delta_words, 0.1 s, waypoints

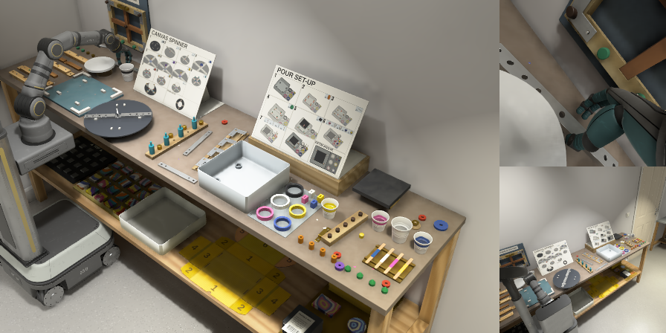R -643 1372 2648, 0 100 0, 53 0 85, 35, tips 13 15 104, 20 63 106, 5 64 105. Base. Camera 2248, 0 61 79, 100 1 0

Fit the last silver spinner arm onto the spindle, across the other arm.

R left 1 down 14 away 1 tipaway 0 open 1t500500500i500500500m500501500 B500500500
